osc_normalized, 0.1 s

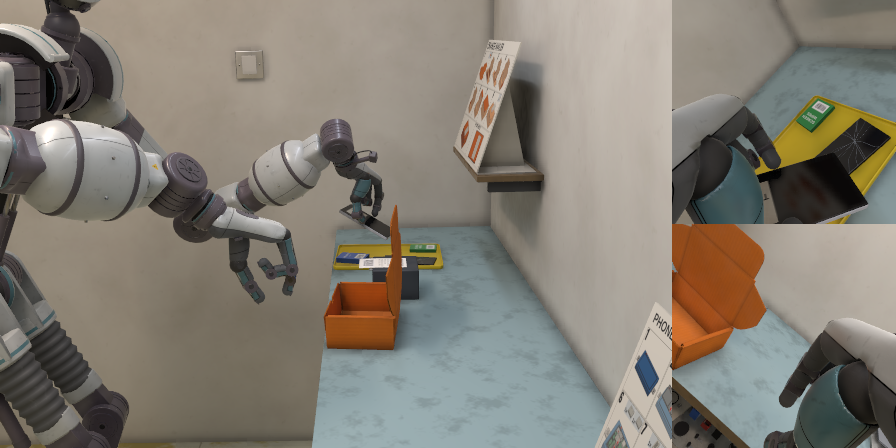R 527 -364 954, 17 1 -99, 97 16 17, 16, tips 22 33 153, 23 84 155, 9 54 93. L 748 350 904, 2 1 -100, -50 -87 -1, 36, tips 23 -19 142, 23 -97 143, 9 -55 79. Base. Camera 604 -1655 1388, 3 97 -24, 100 -4 -3

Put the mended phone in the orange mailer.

[0.000, 0.000, 0.000, 0.000, 0.000, 0.000, 0.73, 0.000, 0.000, 0.000, 0.000, 0.000, 0.000, 0.000, 0.000, 0.000, -0.030, -0.137, 0.018, -0.002, -0.001, -0.107, 0.64, 0.000, 0.000, 0.000, 0.000, 0.000, 0.000, 0.000, 0.000, 0.000, 0.000, 0.000, 0.000]
